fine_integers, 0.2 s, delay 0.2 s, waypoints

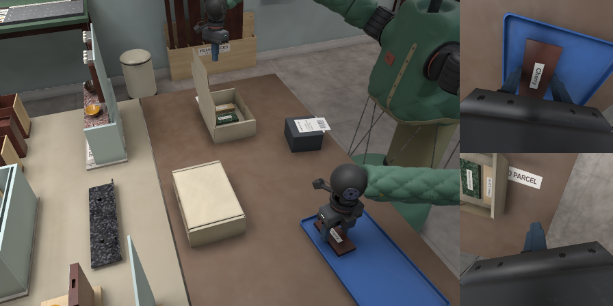R 848 -281 162, 8 8 -99, 51 -86 -3, 0. L 735 602 20, 0 0 -100, -99 -12 0, 56. Base. Camera 1163 1108 845, -19 -73 -65, -96 28 -2
84751,-28143,16238,-29712,-8216,-1571,0,73488,60171,1954,23499,-20830,-41,5582,0,0,0

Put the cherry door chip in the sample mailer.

84695,-28123,16303,-29639,-8187,-1586,0,74146,58360,10335,24545,-19557,-22,4430,8,-2,-5
